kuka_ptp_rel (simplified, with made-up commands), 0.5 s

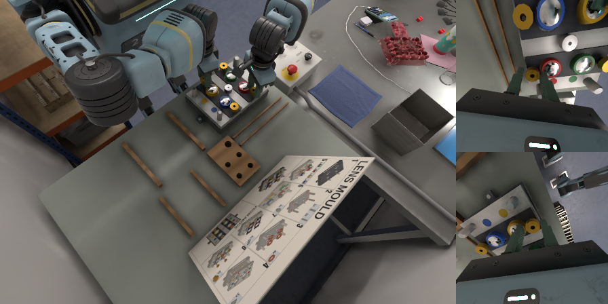R joints 134 10 -97 123 -81 77 36, 314 18 84, 1 3 -100, -96 27 0, 34. L joints 119 32 -86 111 91 -94 -32, 455 109 83, 1 0 -100, -93 36 -1, 34. Torso joints 386. Base. Camera 719 -326 712, -24 32 -92, 70 71 6

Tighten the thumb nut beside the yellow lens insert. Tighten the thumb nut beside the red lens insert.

R: PTP_REL {A1 -3.26, A2 0.39, A3 2.69, A4 -0.09, A5 -1.47, A6 3.44, A7 -59.18}
L: PTP_REL {A1 0.19, A2 -0.31, A3 -0.13, A4 -0.26, A5 0.15, A6 -0.38, A7 59.75}
L: GRIP(33.5)
